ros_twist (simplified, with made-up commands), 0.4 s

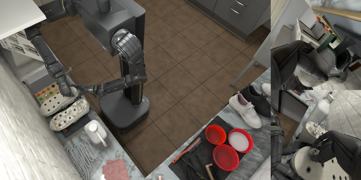R 396 3 185, -6 0 -100, 30 95 -2, 13, tips 8 21 105, 19 55 105, 6 38 58, -9 35 52, -18 34 47. L 390 -29 125, 100 -4 7, 4 100 0, 66, tips 13 7 104, 18 -70 106, 4 -74 106, -10 -76 103, -23 -74 92. Base. Camera 463 710 1271, -32 -37 -87, -76 65 0

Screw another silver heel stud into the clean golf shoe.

right_twist: {linear: {x: 0.000, y: 0.000, z: 0.000}, angular: {x: 0.00, y: 0.00, z: 0.00}}
right_gripper: {position: 0.000}
right_thumb: {thumb_x: 0.020, thumb_y: 0.037, thumb_z: -0.005}
right_index: {index_x: -0.015, index_y: -0.038, index_z: -0.009}
right_middle: {middle_x: 0.000, middle_y: 0.000, middle_z: 0.000}
right_ring: {ring_x: 0.000, ring_y: 0.000, ring_z: 0.000}
right_little: {little_x: 0.000, little_y: 0.000, little_z: 0.000}
left_twist: {linear: {x: 0.000, y: 0.000, z: 0.000}, angular: {x: 0.00, y: 0.00, z: 0.00}}
left_gripper: {position: 0.051}
left_thumb: {thumb_x: 0.000, thumb_y: 0.000, thumb_z: 0.000}
left_index: {index_x: 0.000, index_y: 0.000, index_z: 0.000}
left_middle: {middle_x: 0.000, middle_y: 0.000, middle_z: 0.000}
left_ring: {ring_x: 0.000, ring_y: 0.000, ring_z: 0.000}
left_little: {little_x: 0.000, little_y: 0.000, little_z: 0.000}
cmd_vel: {linear: {x: 0.000, y: 0.000}, angular: {z: 0.000}}
